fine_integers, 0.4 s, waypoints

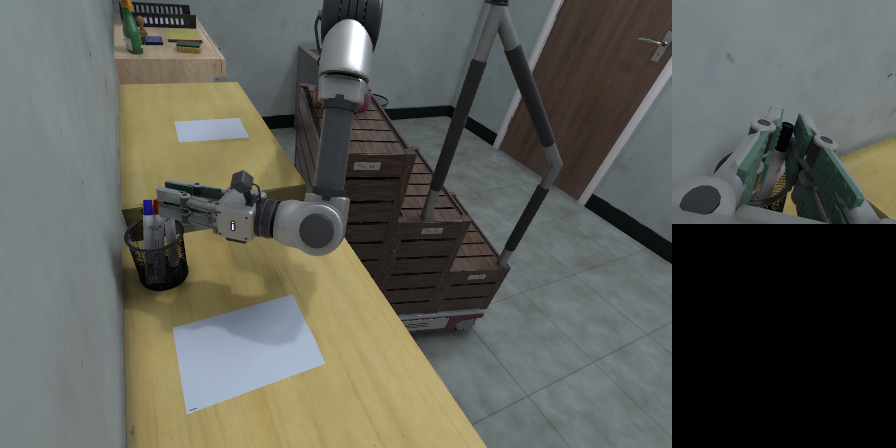R 670 524 911, 94 -34 0, -34 -93 -13, 15. Camera 540 1053 1287, -22 -75 -62, -98 18 12
66963,52393,91095,20626,-4987,21044,1478

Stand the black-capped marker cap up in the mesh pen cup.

67032,52671,88875,20667,-4977,21051,0
